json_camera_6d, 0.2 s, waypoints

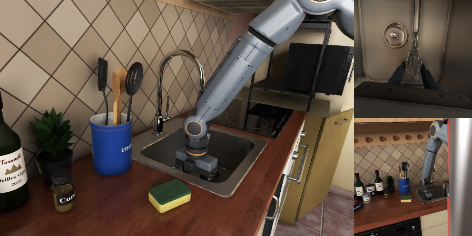R 58 267 794, -1 92 38, 79 24 -56, 51. Camera 527, 6 -94 -32
{"arm": {"position": [0.058, 0.267, 0.794], "rotation": [0.608, -0.295, 0.737, 0.794, 0.240, -0.559], "gripper": 0.051}}

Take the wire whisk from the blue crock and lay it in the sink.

{"arm": {"position": [0.058, 0.267, 0.795], "rotation": [0.608, -0.298, 0.736, 0.794, 0.240, -0.559], "gripper": 0.074}}
